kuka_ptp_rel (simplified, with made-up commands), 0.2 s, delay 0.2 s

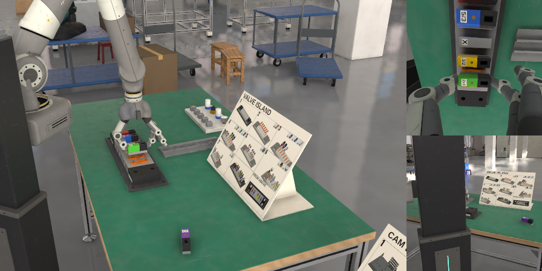R joints 25 31 -9 137 15 16 -9, 351 -196 93, -1 0 -100, 69 -73 -1, 63, tips 0 -44 175, 30 95 176, 0 42 178, -30 98 175. Torso joints 865. Base. Camera -910 -951 809, 84 33 -42, 37 -93 0

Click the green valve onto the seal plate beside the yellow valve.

PTP_REL {A1 0.12, A2 0.09, A3 0.11, A4 0.08, A5 0.09, A6 -0.21, A7 -0.02}
GRIP(48.3)
